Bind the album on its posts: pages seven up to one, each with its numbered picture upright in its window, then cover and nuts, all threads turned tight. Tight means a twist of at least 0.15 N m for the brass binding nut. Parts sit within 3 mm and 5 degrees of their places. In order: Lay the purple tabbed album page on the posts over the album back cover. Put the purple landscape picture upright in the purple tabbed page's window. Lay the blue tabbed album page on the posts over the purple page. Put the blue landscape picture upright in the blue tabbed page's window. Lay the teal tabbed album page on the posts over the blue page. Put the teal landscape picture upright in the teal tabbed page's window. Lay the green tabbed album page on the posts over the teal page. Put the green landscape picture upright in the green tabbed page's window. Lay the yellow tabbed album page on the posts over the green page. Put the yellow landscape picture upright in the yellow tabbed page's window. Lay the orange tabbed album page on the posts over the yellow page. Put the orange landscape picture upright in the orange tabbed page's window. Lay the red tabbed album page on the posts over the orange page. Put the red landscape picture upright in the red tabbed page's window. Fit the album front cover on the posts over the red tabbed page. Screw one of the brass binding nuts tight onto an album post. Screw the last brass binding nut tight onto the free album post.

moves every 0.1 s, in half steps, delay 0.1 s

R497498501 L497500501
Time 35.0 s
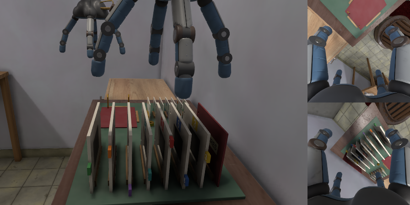C520 R500517346500600500483500599195t500390679i609500679m500609679r391500679e430453269 L439525467500600500517500401196t500610679i610500679m500390679r390500679e393462374

B501504499
L497498501 B502516497
B504530495
B506542493
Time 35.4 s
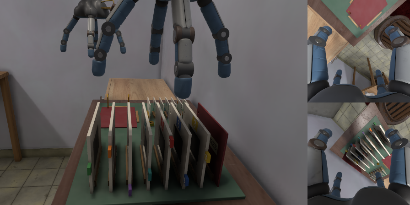C520 R500517349500600501484499599195t500390679i609500679m500609679r391500679e429453274 L440525471500600501516501401196t500610679i610500679m500390679r390500679e393462380

B507550491
B507553491
B507549492
B506540493
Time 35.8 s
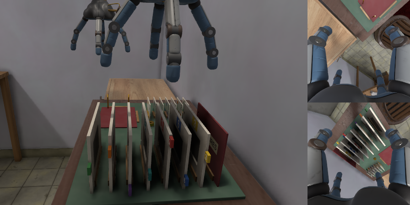C520 R499516371500600500487500599195t500390679i609500679m500609679r391500679e427453294 L442526494500600500513500401196t500610679i610500679m500390679r390500679e393462401

B504528494
B501513497
hold
hold
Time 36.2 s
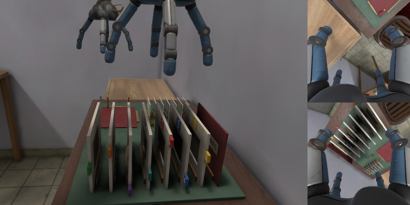C520 R499517375500600500488500599195t500390679i609500679m500609679r391500679e425453300 L443525499500600500512500401196t500610679i610500679m500390679r390500679e393461407

hold
hold
hold
hold
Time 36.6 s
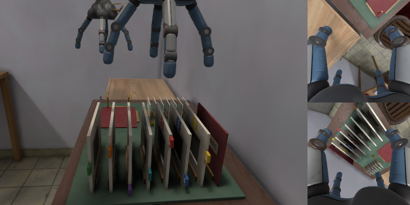C520 R499517374500600500488500599195t500390679i609500679m500609679r391500679e425453300 L443525498500600500512500401196t500610679i610500679m500390679r390500679e393462407

hold
hold
hold
hold
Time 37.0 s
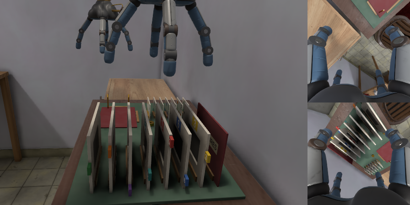C520 R499517375500600500488500599195t500390679i609500679m500609679r391500679e425453301 L443525499500600500512500401196t500610679i610500679m500390679r390500679e393462407

E490493
E470481
E453469
E453469
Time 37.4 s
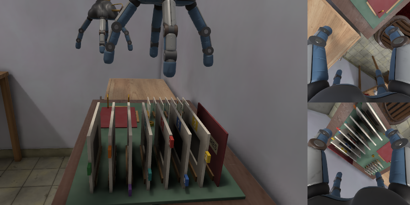C520 R499517374500600500488500599195t500390679i609500679m500609679r391500679e425453300 L443525498500600500512500401196t500610679i610500679m500390679r390500679e393461407

hold
hold
hold
hold
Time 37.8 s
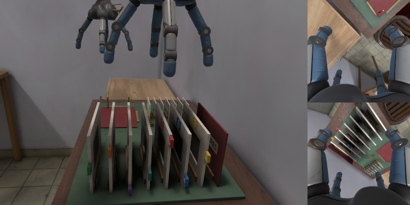C520 R499517374500600500488500599195t500390679i609500679m500609679r391500679e425453300 L443525498500600500512500401196t500610679i610500679m500390679r390500679e393461407

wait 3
Ri502500499r498500499
Ri510500496r490500496
Ri521500490r479500490
Ri525500487r475500487
Ri521500487r479500487
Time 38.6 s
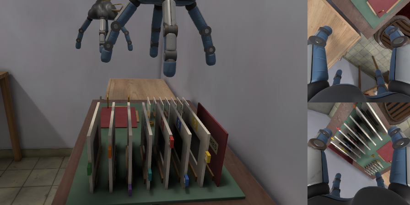C520 R499517374500600500488500599195t500390679i624500673m500609679r376500673e425453300 L443525498500600500512500401196t500610679i610500679m500390679r390500679e393462407

Ri516500488r484500488
Ri511500491r489500491
hold
hold
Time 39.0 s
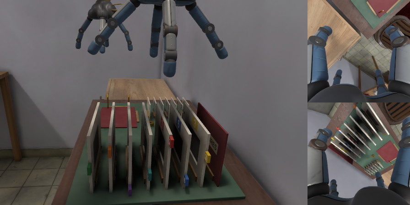C520 R499517374500600500488500599195t500390679i644500659m500609679r356500659e425453300 L443525498500600500512500401196t500610679i610500679m500390679r390500679e393461407

Lt500501500i501500500m500499500r499500500
Lt500507496i507500497m500493497r493500497
Lt500516490i517500491m500483491r483500491
Lt500522484i523500486m500477486r477500486
Lt500520485i521500486m500479486r479500486
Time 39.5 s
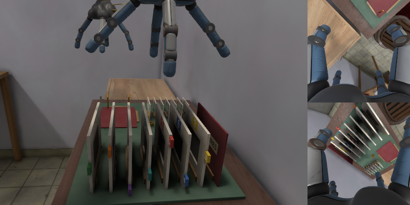C520 R499517374500600500488500599195t500390679i646500658m500609679r354500658e425453300 L443525498500600500512500401196t500621672i621500674m500379674r379500674e393461407

Lt500512490
hold
Lt500501498
Li501500499m500499499r499500499
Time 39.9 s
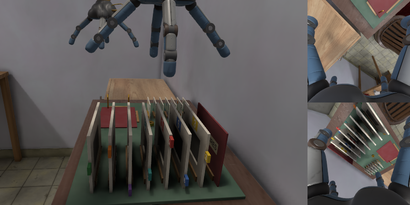C520 R499517374500600500488500599195t500390679i646500658m500609679r354500658e425453300 L443525498500600500512500401196t500637659i637500662m500363662r363500662e393461407

hold
L500498502500502500500
L506496505500504498500
L511492507502508496500e497510514
L515490510502512496500e492516521
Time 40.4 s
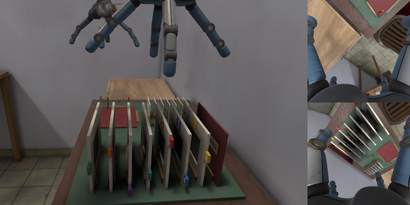C520 R499517374500600500488500599195t500390679i646500658m500609679r354500658e425453300 L445525499501600500510500400196t500637658i638500662m500362662r362500662e393462408

L519488510502516496500e491518525
L525486511505520494500e489520527
L529486507505524494500e485522531
L530486503504528496500e482524536
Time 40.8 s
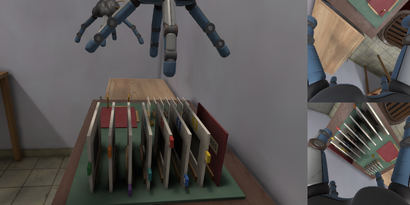C520 R499517374500600500488500599195t500390679i646500658m500609679r354500658e425453300 L450522501504600503496504400196t500637658i637500662m500362662r362500662e389467414

L530488499504532496500e478526540
L527490495504536496500e476528542
L525492489504538496500e473530544
L522494484504540498500e469530545
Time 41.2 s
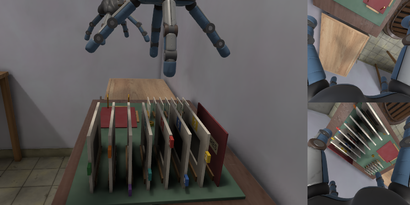C520 R499517374500600500488500599195t500390679i646500658m500609679r354500658e425453300 L457519501506600506471507405196t500637658i637500662m500362662r362500662e383474423

L516498480506542501500e467526549
L510500479506544503500e467524549
L504502476506542505500e467524547
L500502478508540505500e467520545
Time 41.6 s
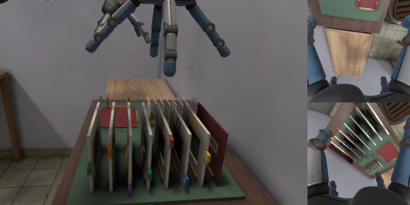C520 R499517374500600500488500599195t500390679i646500658m500609679r354500658e425453300 L461519496506599509441510420196t500637658i637500662m500362662r362500662e374480433

L496500479508538503500e468518541
L492500481508536503500e470514537
L488502479510534505500e470512533
L486506476510532505500e473510529
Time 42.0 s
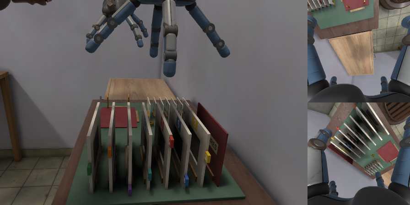C520 R499517375500600500488500599195t500390679i646500658m500609679r354500658e425453300 L461520491505599514420513441196t500637658i637500662m500362662r362500662e365484442

L485508474508530505500e473510525
L481510474505528507500e476508522
L479512472503526506500e476506518
L479514472503524506500e476504514
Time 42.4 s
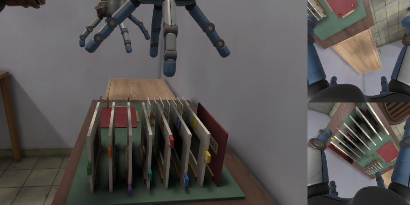C520 R499517374500600500488500599195t500390679i646500658m500609679r354500658e425453300 L457522486504598519408511462196t500637658i637500662m500362662r362500662e357486448

L477514473503522506500e479504512
L478512476501518506500
L480510480500516504500
L484508482500512504500
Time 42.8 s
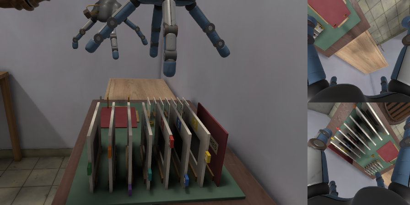C520 R499517374500600500488500599195t500390679i646500658m500609679r354500658e425453301 L453525480503598520403508477196t500637658i637500662m500362662r362500662e351487450

L487508487500508504500
L491504491500506502500
hold
hold
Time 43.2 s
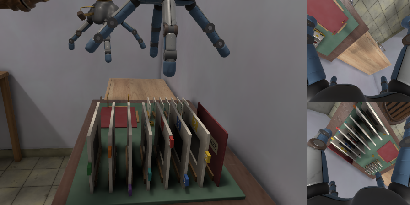C520 R499517374500600500488500599195t500390679i646500658m500609679r354500658e425453301 L451526477502598520402506483196t500637658i637500662m500362662r362500662e350487451

hold
hold
L496500502
L494498503
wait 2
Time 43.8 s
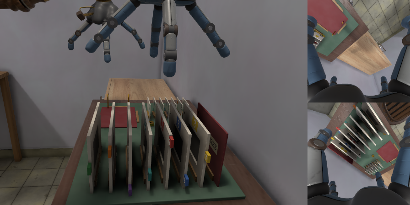C520 R499517374500600500488500599195t500390679i646500658m500609679r354500658e425453301 L451526477502598520402506483196t500637658i637500662m500362662r362500662e349487451

hold
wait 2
L500500496500502500500
L501500494500506500500
L501498492498508502500
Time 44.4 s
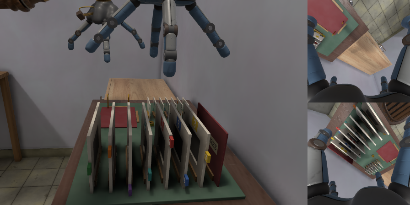C520 R499517374500600500488500599195t500390679i646500658m500609679r354500658e425453301 L451526477503598520401506485196t500637658i637500662m500362662r362500662e349487451

L503498490498508502500
L505498488498510500500
L505498486498510500500e508498503
L504498484498512502500e510498505
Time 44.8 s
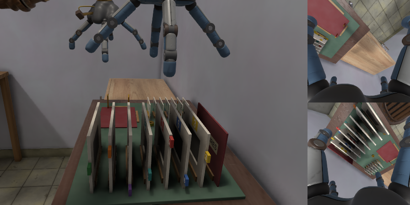C520 R499517374500600500488500599195t500390679i646500658m500609679r354500658e425453301 L452526474503598519400505492196t500637658i637500662m500362662r362500662e350487451

L504500482496516502500
L506500481496518502500
L508498481496518502500
L508498481496518502500
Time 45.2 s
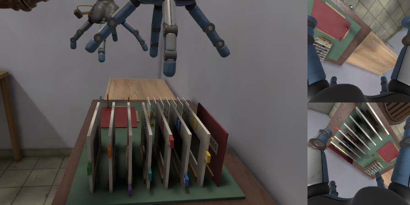C520 R499517375500600500488500599195t500390679i646500658m500609679r354500658e425453301 L454526470504599516400503505196t500637658i637500662m500362662r362500662e352487451

L508498481498518500500e512498505
L506498483498518500500e509500507
L506498483496520502500e511498507
L506498481496522502500e512498505
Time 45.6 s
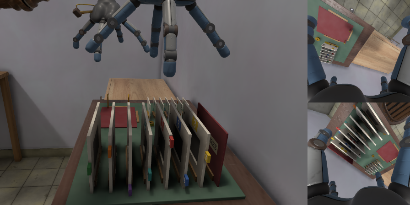C520 R499517374500600500488500599195t500390679i646500658m500609679r354500658e425453301 L456526466505599513402502519196t500637658i637500662m500362662r362500662e353487452

L504498482498520502500e512498505
L502500482498520502500e510500505
L504500484498520502500e510498505
L501500486498518502500e509498507
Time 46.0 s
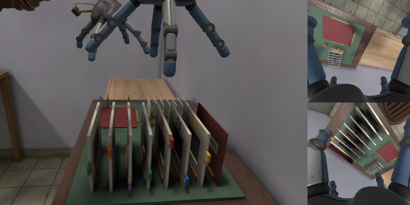C520 R499517374500600500488500599195t500390679i646500658m500609679r354500658e425453301 L458526462505599511406501534196t500637658i637500662m500362662r362500662e354487453

L501500486498518502500e509498507
L501500486498518500500e507498507
L499500488498516500500e507498507
L499502490498514502500e509500509
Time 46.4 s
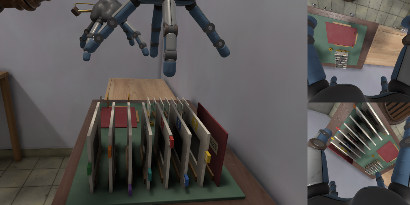C520 R499517374500600500488500599195t500390679i646500658m500609679r354500658e425453301 L459527459506599509411501546196t500637658i637500662m500362662r362500662e354486454

L499502490498514502500e509500509
L499500492498512502500e507498507
L497500494498510502500e507498507
L496500496498510500500
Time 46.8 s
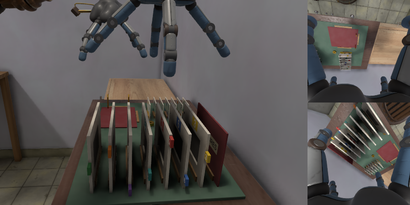C520 R499517374500600500488500599195t500390679i646500658m500609679r354500658e425453301 L459527457505600507416500555196t500637658i637500662m500362662r362500662e355486455

L496500496500508500500
L496500496500506500500
L498500498500504500500
hold
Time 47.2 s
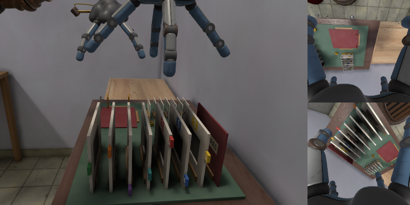C520 R499517374500600500488500599195t500390679i646500658m500609679r354500658e425453301 L459528456505600507419500559196t500637658i637500662m500362662r362500662e354487455

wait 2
L498498500
L500496498500502500500
L507494495500506498500
L513490489498508496500e515496514
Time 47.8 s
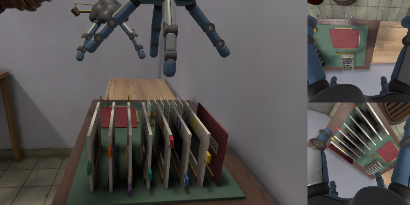C520 R499517374500600500488500599195t500390679i646500658m500609679r354500658e425453301 L459527455505600507420500560196t500637658i637500662m500362662r362500662e355486455

L520484484499512494500e518496516
L524480484501516492500e522494516
L529478477501518492500e524494517
L533474475501522490500e528492519
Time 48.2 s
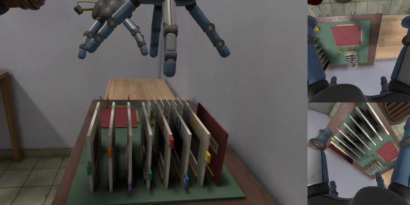C520 R499517374500600500488500599195t500390679i646500658m500609679r354500658e425453301 L465524452511599506427504568196t500637658i637500662m500362662r362500662e359485458

L533474471501526490500e530492523
L533472471501526488500e529492527
L531474469503528488500e529490531
L529474471505532488500e531488533
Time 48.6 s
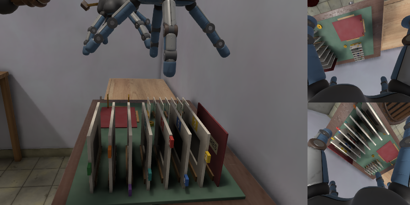C520 R499517374500600500488500599195t500390679i646500658m500609679r354500658e425453300 L473518445519598505442507581196t500637658i637500662m500362662r362500662e364484464

L525478470505534490500e528486537
L519484472505534490500e526486539
L513488473505534492500e524486543
L506494477507534493500e522484544
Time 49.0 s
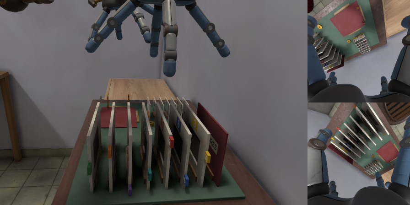C520 R499517374500600500488500599195t500390679i646500658m500609679r354500658e425453300 L479514439527596504465506594196t500637658i637500662m500362662r362500662e369481472

L500500480509534495500e519484546
L494508483508532497500e515484546
L487514487508532499500e513482548
L481520490508530501500e511482547
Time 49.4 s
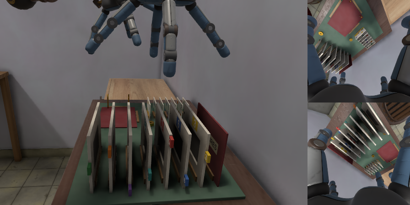C520 R499517374500600500488500599195t500390679i646500658m500609679r354500658e425453300 L480515434531595503490500600196t500637658i637500662m500362662r362500662e371478482

L476524496508528503500e507484545
L472526497508526503500e506484541
L472526501506524505500e504484539
L470528503506522505500e502486534
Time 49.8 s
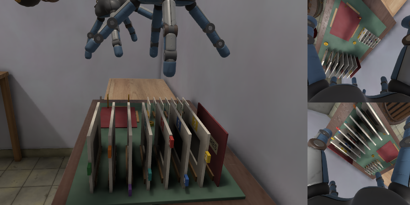C520 R499517375500600500488500599195t500390679i646500658m500609679r354500658e425453300 L475521433530595503512493599196t500637658i637500662m500362662r362500662e370475491

L469526505506518505500e503488530
L473522505504514504500e504488524
L477518506504512504500e502490518
L479516504504510504500e503492512
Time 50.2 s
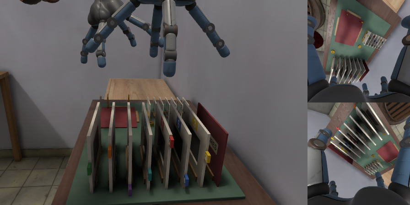C520 R499516375500600500488500599195t500390679i646500658m500609679r354500658e425453300 L469527434528596503525490596196t500637658i637500662m500362662r362500662e369473497

L486510503502506504500e505494509
L492504501
hold
L496500500
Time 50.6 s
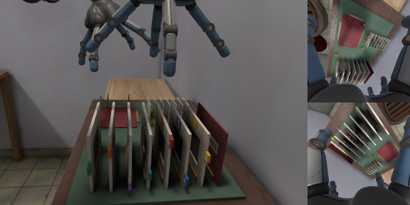C520 R499517375500600500488500599195t500390679i646500658m500609679r354500658e425453301 L467529434526597503529489595196t500637658i637500662m500362662r362500662e369473498

hold
hold
R496498500500506500500t500504500m500496500 L498512500t500496504i495500502m500505502r505500502
R492500497500512500500t500510500m500491500 L498524500t500490509i489500506m500511506r511500506
R490502497500520500500t500512500m500489500 L498530502t500488510i487500508m500513508r513500508
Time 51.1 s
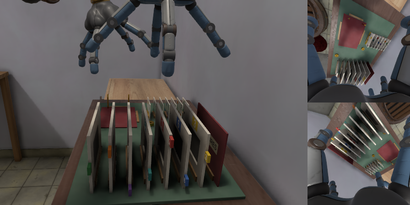C520 R499517374500600500492500600190t500395679i646500658m500605679r354500658e425454301 L467532434525597503529489595196t500633663i632500664m500368664r368500664e368473498

R488502495500528500500t500510500m500489500 L498530502t500490508i488500508m500512508r512500508
R486502495500532500500t500507500m500489500 L498520500t500490508i493500505m500507505r507500505
R484504494500534500500t500505500m500489500 Li494500504m500506504r506500504
R484504494500536500500t500505500m500489500 Lt500497502i496500503m500504503r504500503
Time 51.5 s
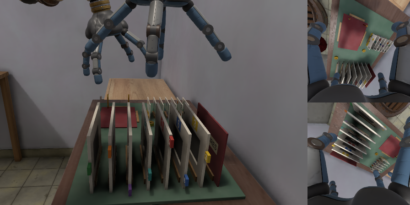C520 R496518373500600500516500599164t500407679i646500658m500590679r354500658e421458302 L467536434525597503529489595196t500620674i621500672m500379672r379500672e367473497

R484504494500536500500t500506500m500489500 Lt500499499i495500502m500505502r505500502
R485504492498534500500t500507500m500489500 Lt500489503i481500507m500519507r519500507
R485504492498534500500t500508500m500489500 Lt500498501i495500502m500505502r505500502
R486504495500534500500t500508500m500489500 Lt500492503i487500505m500513505r513500505
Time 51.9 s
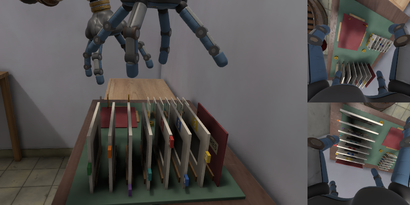C520 R494519372500600500543500590142t500415679i646500658m500577679r354500657e415463303 L467536434525597503529489595196t500613676i608500678m500392678r392500678e367473497

R484504494500534500500t500508500m500489500e487512507 Lt500505499i510500497m500491497r491500497
R485504492500534500500t500508500m500488500e487510505
R485504492500534500500t500508500m500488500 Li510500496
R484502494500534500500t500508500m500488500
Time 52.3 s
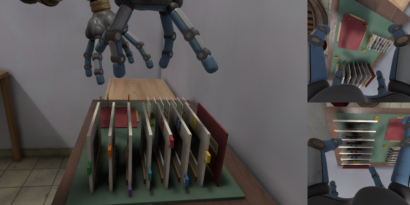C520 R491520370500600500565500576118t500426679i646500658m500563679r354500657e411466305 L467536434526597503529489595196t500617675i617500675m500384675r384500675e367473497

R484502494498534500500t500510500m500487500 Lm500498499r498500499
R486504495498534500500t500511500m500487500
R484506494500534500500t500512500m500487500
R484504494500536500500t500512500m500487500
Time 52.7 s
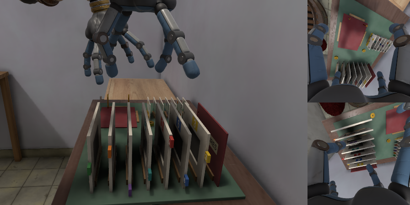C520 R488521369500600500583500556089t500439679i646500658m500548679r354500657e406470307 L467536434525597503529489595196t500618674i618500674m500383674r383500674e367473497

R484502494500536500500t500513500m500487500
R486504495498534500500t500513499m500487499
R485504492498534500500t500513499m500486499
R487504493500532500500t500513500m500487500
